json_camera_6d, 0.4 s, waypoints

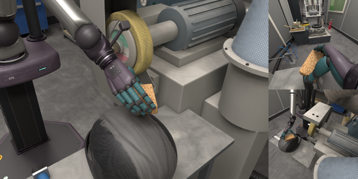R 33 18 706, 63 59 50, 20 50 -85, 96, tips 15 -14 121, 21 109 123, 4 107 124, -13 105 121, -28 102 104. Camera 1318, 2 -82 -57
{"arm": {"position": [0.033, 0.018, 0.706], "rotation": [0.748, -0.634, -0.195, 0.200, 0.496, -0.845], "gripper": 0.096, "thumb": [0.015, -0.014, 0.121], "index": [0.021, 0.109, 0.123], "middle": [0.004, 0.107, 0.124], "ring": [-0.013, 0.105, 0.121], "little": [-0.028, 0.102, 0.104]}}

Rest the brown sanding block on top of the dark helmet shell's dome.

{"arm": {"position": [-0.007, 0.037, 0.689], "rotation": [0.753, -0.625, -0.206, 0.181, 0.498, -0.848], "gripper": 0.092, "thumb": [0.012, -0.001, 0.123], "index": [0.020, 0.095, 0.127], "middle": [0.004, 0.102, 0.125], "ring": [-0.012, 0.100, 0.122], "little": [-0.028, 0.101, 0.104]}}
